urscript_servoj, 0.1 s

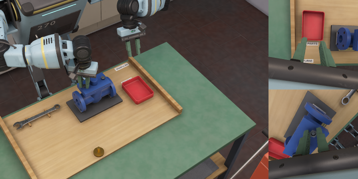R joints 128 23 -90 88 -81 95 108, 533 -85 165, 1 -1 -100, -67 -74 0, 16. L joints 113 41 -63 115 -104 102 58, 519 174 209, 39 -6 -92, -17 -99 -1, 30. Torso joints 393. Base. Camera 1468 -558 1341, -52 41 -75, 57 82 5
servoj([2.2401, 0.3932, -1.5627, 1.5389, -1.4132, 1.6555, 1.8905]) # right
rq_move(217) # right
servoj([1.9776, 0.7145, -1.1025, 2.0071, -1.8175, 1.7839, 1.0151]) # left
rq_move(186) # left
set_torso([0.393])
set_base([0.000, 0.000, 0.0000])

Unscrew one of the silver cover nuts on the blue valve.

servoj([2.2205, 0.3935, -1.5349, 1.5400, -1.4302, 1.6790, 1.4228]) # right
rq_move(254) # right
servoj([1.9779, 0.7141, -1.1024, 2.0078, -1.8173, 1.7843, 1.0160]) # left
set_base([0.000, 0.000, -0.0001])
